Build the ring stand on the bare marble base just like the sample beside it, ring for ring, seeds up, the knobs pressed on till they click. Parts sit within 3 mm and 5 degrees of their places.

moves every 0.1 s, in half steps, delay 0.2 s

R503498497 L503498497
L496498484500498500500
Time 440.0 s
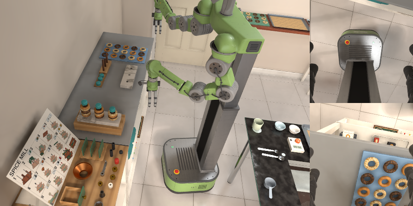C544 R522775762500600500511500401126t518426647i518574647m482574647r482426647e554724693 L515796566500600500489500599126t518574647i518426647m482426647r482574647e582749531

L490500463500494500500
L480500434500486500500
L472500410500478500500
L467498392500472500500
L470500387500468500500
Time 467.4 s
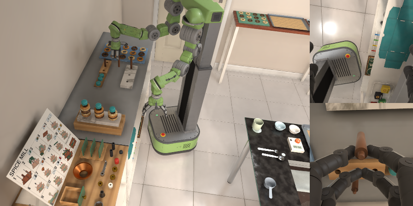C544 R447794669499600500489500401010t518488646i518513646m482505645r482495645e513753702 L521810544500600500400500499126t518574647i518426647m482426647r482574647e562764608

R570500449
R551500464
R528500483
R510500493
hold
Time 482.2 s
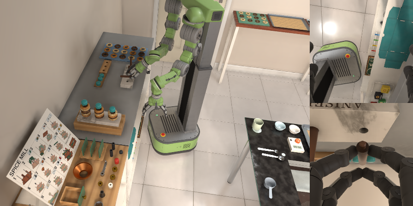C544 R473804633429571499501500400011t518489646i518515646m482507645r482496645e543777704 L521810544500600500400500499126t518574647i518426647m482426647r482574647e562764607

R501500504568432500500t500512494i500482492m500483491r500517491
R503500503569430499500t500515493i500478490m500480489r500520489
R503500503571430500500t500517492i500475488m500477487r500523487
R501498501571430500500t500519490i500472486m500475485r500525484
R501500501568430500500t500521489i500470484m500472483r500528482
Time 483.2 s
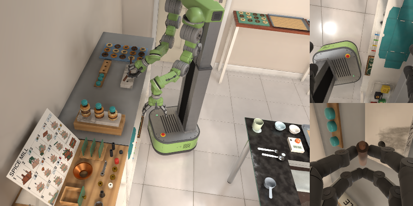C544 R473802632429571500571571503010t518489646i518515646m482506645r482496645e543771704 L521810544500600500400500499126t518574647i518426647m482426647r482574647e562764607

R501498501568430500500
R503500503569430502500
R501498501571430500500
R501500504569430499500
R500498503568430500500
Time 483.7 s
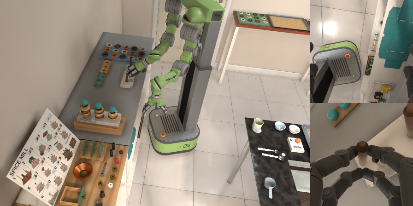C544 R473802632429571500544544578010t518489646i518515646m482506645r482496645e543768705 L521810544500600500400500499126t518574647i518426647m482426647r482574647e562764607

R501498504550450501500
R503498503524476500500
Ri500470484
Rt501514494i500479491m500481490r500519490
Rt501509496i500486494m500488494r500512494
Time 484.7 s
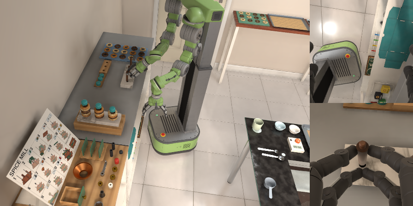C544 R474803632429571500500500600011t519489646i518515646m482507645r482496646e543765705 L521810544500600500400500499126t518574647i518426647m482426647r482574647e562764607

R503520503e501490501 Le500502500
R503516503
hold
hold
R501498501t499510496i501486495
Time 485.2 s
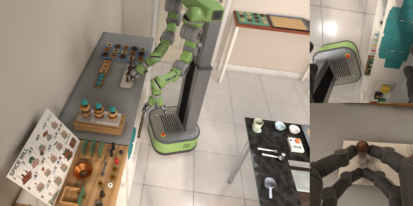C544 R474807632429571500500500600011t519489646i518515646m482507645r482496646e543764705 L521810544500600500400500499126t518574647i518426647m482426647r482574647e561764607

Rt499509496i501487495m500488495r500512494
R501504501t500504499i501494498m500495498r500505498
R501512501t501500500i500500499m500500499r500499500
R503512503t501499500i500501500m500501500
Rt500498500i500501500m500501500r500499500
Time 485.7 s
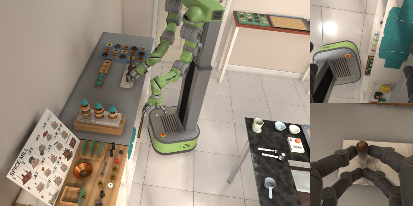C544 R474808632429571500500500600011t518488646i518516646m482507646r482496646e543764705 L521810544500600500400500499126t518574647i518426647m482426647r482574647e562764607

Rt500498500i500502500m500502500r500498500
Rt500496500i500504500m500504500r500496500
Rt500491499i500510500m500512500r500485500
Rt500486500i500514501m500517501r500480501
R507490502t500483500i500517501m500520501r500478501
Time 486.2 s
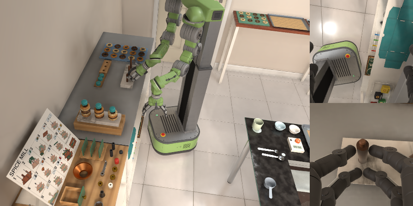C544 R474810632429571500500500600018t519485647i518519646m482510646r482493646e543765705 L521810544500600500400500499126t518574647i518426647m482426647r482574647e562764607

R513476502t500484500i500517500m500519500r500480500
R518450505499506499500t500490500i500510500m500513500
R516428512494512497500i500504500
R500416521490522492500i500499500
R477416534488530490500i500498500
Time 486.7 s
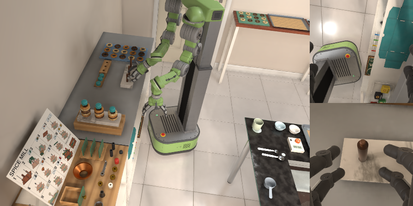C544 R476805632430571500501500600062t519463647i518540647m482536646r482465647e544763706 L521810544500600500400500499126t518574647i518426647m482426647r482574647e562764607

R464434549487534485500e484484488
R462458562487536485500e485496498
R463480569486536488500e487504504
R466492569486536488500e488502508
R467500568486536488500e487502506 Le501494501
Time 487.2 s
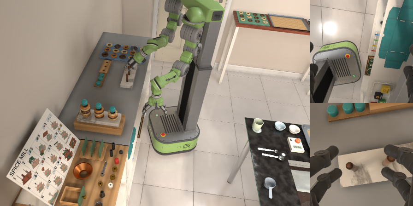C544 R471788642438578508525509596062t519462647i518539647m482538647r482462646e541759704 L521810544500600500400500499126t518574647i518426647m482426647r482574647e561765607

R470498565486536488500
R470498562486534488500
R472500561488534487500
R470500560488534487500
R470500560486536488500
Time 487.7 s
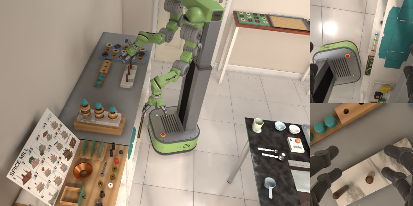C544 R463787658451586515555516582062t519462647i518539647m482538647r482462646e538759706 L521810544500600500400500499126t518574647i518426647m482426647r482574647e562764607

R472498561486536488500
R472500561485534487500
R472502561485534487500
R472506561486534488500
R472512561486534488500
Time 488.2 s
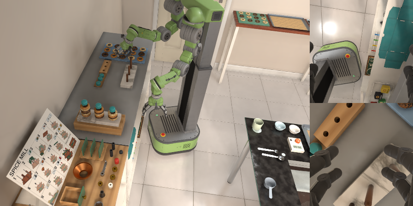C544 R455788673467593517579517559062t519462647i518539647m482538647r482462646e533757707 L521810544500600500400500499126t518574647i518426647m482426647r482574647e562764607

R472518561486534488500
R472524561486534488500
R470532562486534488500e467500511
R470538562486534488500e468502516
R470544565486534488500
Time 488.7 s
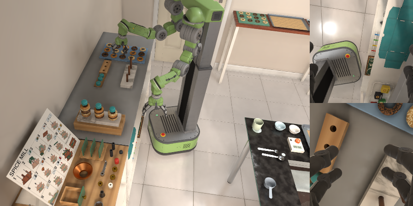C544 R448792688483598512594513531062t519462647i518539647m482538647r482462646e525756709 L521810544500600500400500499126t518574647i518426647m482426647r482574647e562764607

R469550569486534488500
R464554576486534488500
R464558582489528491500
R462560583493518495500
R471558567496508498500
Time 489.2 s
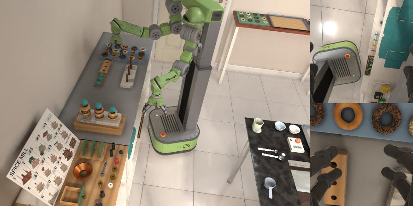C544 R439804705497600503600503500062t519462647i518539647m482538647r482462646e515758714 L521810544500600500400500499126t518574647i518426647m482426647r482574647e562764607

R483550540
R496534517501500501500
hold
R503500500
hold
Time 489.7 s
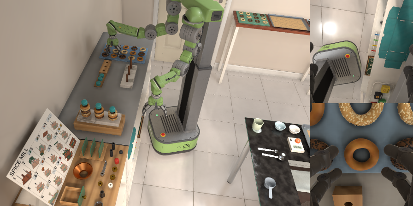C544 R433818719501600499600499491062t519462647i518539647m482538647r482462646e509762719 L521810544500600500400500499126t518574647i518426647m482426647r482574647e562764608

hold
hold
R500510500
R501522499
R501524499
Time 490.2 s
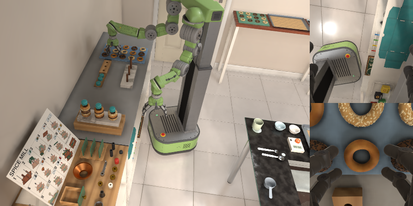C544 R433818719500600500600500491062t519462647i518539647m482538647r482462646e510762719 L521810544500600500400500499126t518574647i518426647m482426647r482574647e562764608

R503516500
R503508500
Ri500498500
hold
Ri500498500
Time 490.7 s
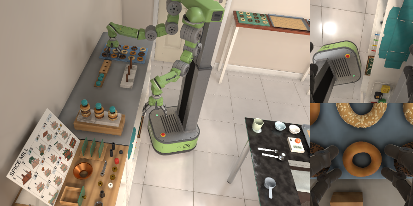C544 R433821718500600500600500491062t519462647i518540647m482538646r482462646e509764719 L522810544500600500400500499126t518574647i518426647m482426647r482574647e562764608

Rt500503500i500497500m500497500r500503500
Rt500505500i500495500m500495500r500505500
R503506500t500505500
Rt500505499i500495500m500495500
Rt500505499i500495500m500495500r500505500
Rt500505500
R503504503i500495500m500495500r500504500
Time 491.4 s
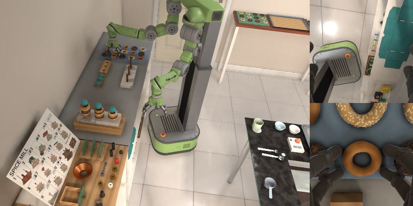C544 R433821718500600500600500491055t519467647i518537646m482535646r482465646e509764719 L521810544500600500400500499126t518574647i518426647m482426647r482574647e562764607

Rt500504500r500504500
Rt500504500i500495500m500495500r500504500
Rt500499500i500495500m500500501r500504500
Rt500499500i500499500r500504500
Ri500501500m500501500r500504500
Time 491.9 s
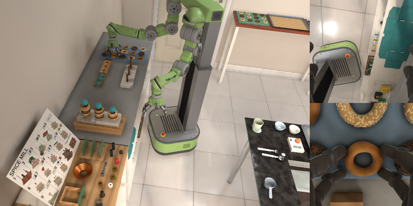C544 R433821718500600500600500491045t519473646i518533646m482531646r482469646e509764719 L521810544500600500400500499126t518574647i518426647m482426647r482574647e562764607

Rr500504500
Rr500504500
Rr500504500
R506496500t500501500i500499500m500499500r500501500
R507484499500502500500t500504499i500493499m500493499r500505499
R509466495500506500500t500507498i500489498m500489498r500509497
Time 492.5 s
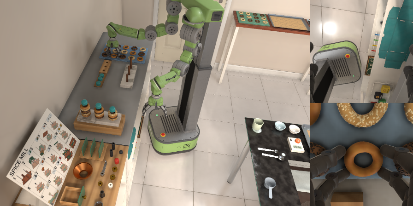C544 R432821718500600500600500491046t519472646i518533646m482532646r482475646e509764719 L521810544500600500400500499126t518574647i518426647m482426647r482574647e562764607

R513452488500508500500
R525444474500510500500r500509498
R536440462500514500500
R545442454500518500500
R548446448500520500500
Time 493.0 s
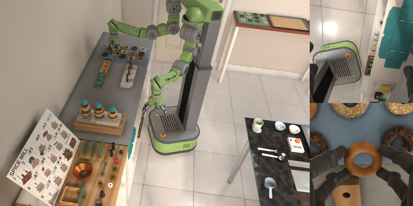C544 R436811715500600500599500485042t519474646i518531646m482529646r482476646e512762718 L521810544500600500400500499126t518574647i518426647m482426647r482574647e562764608

R549448447499522499500
R549448447500522497500
R551450446500522497500e530470489 Le499502499
R552454444499522499500
R555462442499524499500
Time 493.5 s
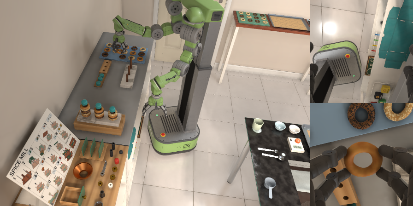C544 R448797702499600500594501467042t519474646i518531646m482529646r482476646e520758715 L521810544500600500400500499126t518574647i518426647m482426647r482574647e562764607

R558472439499522499500
R559482438500520497500
R559492438500518497500
R557498440499516499500
R550500449499512499500
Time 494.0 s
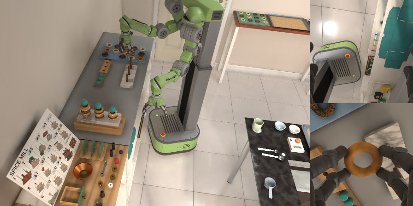C544 R462790686500600500586500450042t519474646i518531646m482529646r482476646e529754712 L521810544500600500400500499126t518574647i518426647m482426647r482574647e562764607

R539500462499508499500
R527500476
R515500489500502500500
hold
hold
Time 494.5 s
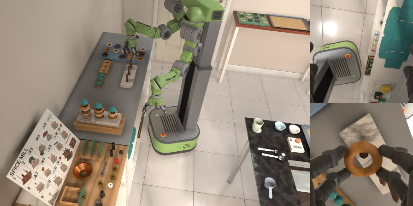C544 R472790675500600500582500443042t519474646i518531646m482529646r482476646e534755711 L521810544500600500400500499126t518574647i518426647m482426647r482574647e562764607

R500500503499500499500
hold
R501498501
R501502501
R501518501
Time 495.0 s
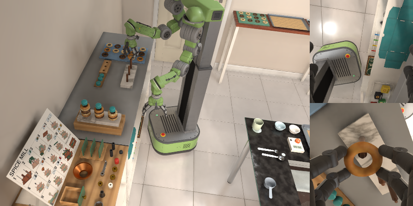C544 R472790675500600500582500442042t519474646i518531646m482529646r482476646e534755711 L521810544500600500400500499126t518574647i518426647m482426647r482574647e562764607

R499540501e501528501
R499568501e507538505 Le499502499
R500586503
R501588501
R501580501e511542506 Le500498500
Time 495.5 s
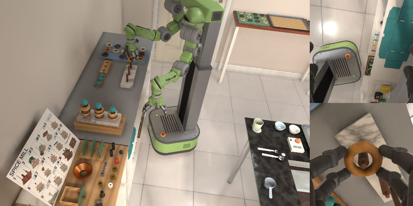C544 R472800675501600500582499443042t519474646i518531646m482529646r482476646e535760711 L521810544500600500400500499126t518574647i518426647m482426647r482574647e562765607

R501562501
R503542503
R501518501
R501506501
hold
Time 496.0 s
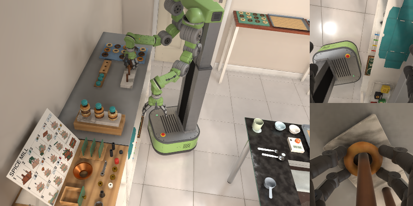C544 R472817675501600500582500442042t519474646i518531646m482529646r482476646e537769713 L521810544500600500400500499126t518574647i518426647m482426647r482574647e562764607

hold
R503500503t500504499i500494499m500494499r500507498
Rt500501500i500498500m500498500r500502500
Rt500499500i500501500m500501500r500499500
Rt500499500i500501500m500501500r500499500
R501496501t500498500i500502500m500502500r500498500
R501490501t500498500i500502500m500502500r500498500
R501478501t500494500i500506500m500506500r500492500
R504462502t500492500i500507500m500507500r500489500
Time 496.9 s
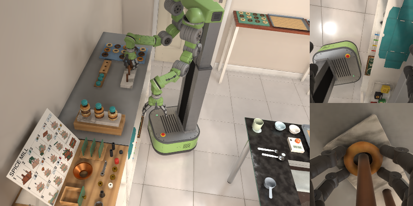C544 R472817675500600500582500443045t519472646i518533646m482531646r482474646e537770713 L521810544500600500400500499126t518574647i518426647m482426647r482574647e562764607

R501436501t500493500i500505500m500505500
R501418501i500501500r500494500
R501410501
R501414501
R500430500
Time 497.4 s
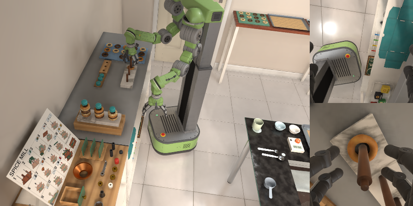C544 R472805675500600500582500443060t519463646i518539646m482538646r482463646e536764712 L521810544500600500400500499126t518574647i518426647m482426647r482574647e562764607

R501452501
R501476501
hold
hold
Rt500499500m500501500
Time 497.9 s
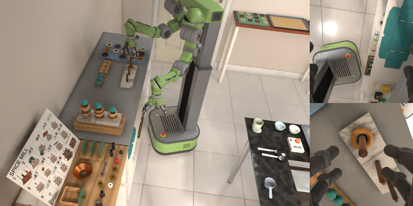C544 R472789675500600500582500443060t519463646i518539646m482538646r482462646e535753711 L521810544500600500400500499126t518574647i518426647m482426647r482574647e562764607

Rt500494502i500505502m500506502r500494502
Rt500482504i500516503m500517503r500483503
Rt500472502i500527501m500528501r500472501
Rt500475499i500528498m500528498r500472498
Rt500484497i500520497m500519497r500481497
Rt500490497
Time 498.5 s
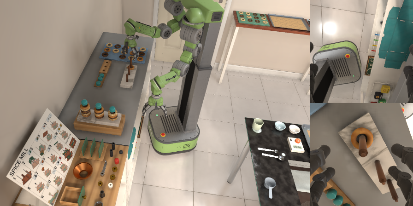C544 R472790675500600500582500443095t519444650i518554649m482555649r482445650e534753711 L521810544500600500400500499126t518574647i518426647m482426647r482574647e562764607

hold
Rt500498500i500501500
Rm500501500
R500498506t500507500i500496500m500497500r500503500
R489502521t500512500i500491500m500491500r500508500
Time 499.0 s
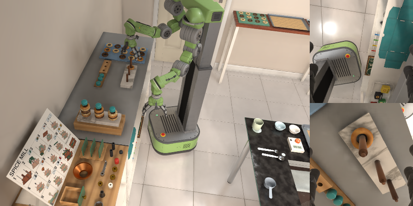C544 R472790675500600500582500443126t519425646i518574646m482573647r482427647e534753711 L521810544500600500400500499126t518574647i518426647m482426647r482574647e562764607

R477506540500502500500t500511500i500488500m500488500r500512500
R460510566500504500500t500509500i500489500m500489500r500511500
R448512585501506501500t500506500i500489500m500489500r500511500
R442516594501508501500t500505500i500489500m500489500r500511500
R442520596501508501500t500505500i500489500m500489500r500511500
